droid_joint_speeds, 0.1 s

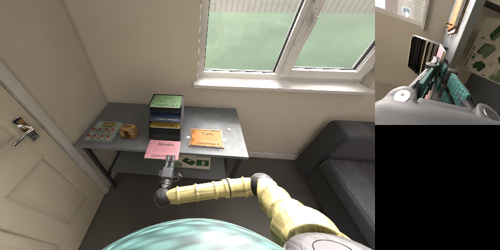R joints 38 27 91 109 131 -101 5, 655 -16 48, 96 -28 -2, -1 0 -100, 6. Torso joints 694. Base. Head -11 43. Camera 131 -16 808, 72 -14 -68, -19 -98 0

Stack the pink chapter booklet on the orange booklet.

[-0.04, 0.41, -0.02, 0.34, -0.03, 0.02, 0.07, 1.00, -0.001, 0.000, 0.000, 0.00, 0.00, 0.00]
